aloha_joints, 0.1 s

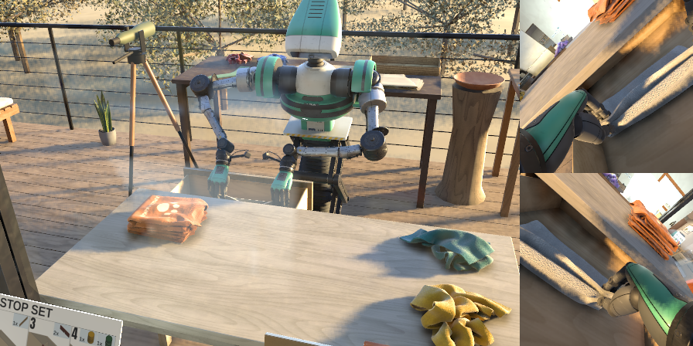R joints 30 84 -63 123 9 -37 78, 420 -307 728, 10 0 -100, 99 5 10, 4, tips 17 35 125, 22 53 126, 3 56 125, -13 49 122, -28 49 109. L joints 63 17 -96 105 10 -83 91, 417 -73 728, 9 -1 -100, -99 10 -9, 3, tips 15 -35 125, 22 -53 126, 4 -53 126, -13 -50 123, -28 -49 109. Torso joints 222. Base. Camera 2069 417 1733, -85 -29 -45, -30 95 -4
[1.096, 0.297, -1.683, 1.831, 0.167, -1.451, 1.596, 0.03, 0.015, -0.035, 0.125, 0.022, -0.053, 0.126, 0.004, -0.053, 0.126, -0.013, -0.050, 0.123, -0.028, -0.049, 0.109, 0.528, 1.464, -1.104, 2.147, 0.163, -0.652, 1.361, 0.04, 0.017, 0.035, 0.125, 0.022, 0.053, 0.126, 0.003, 0.056, 0.125, -0.013, 0.049, 0.122, -0.028, 0.049, 0.109, 0.222, 0.000, 0.000, 0.000]

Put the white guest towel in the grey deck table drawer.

[1.067, 0.292, -1.677, 1.823, 0.213, -1.450, 1.582, 0.00, 0.021, -0.078, 0.103, 0.019, -0.027, 0.113, 0.004, -0.042, 0.119, -0.012, -0.047, 0.122, -0.028, -0.049, 0.109, 0.519, 1.457, -1.122, 2.145, 0.223, -0.672, 1.308, 0.01, 0.021, 0.077, 0.102, 0.018, 0.026, 0.113, 0.005, 0.044, 0.120, -0.012, 0.047, 0.121, -0.028, 0.049, 0.109, 0.222, 0.000, 0.000, 0.000]
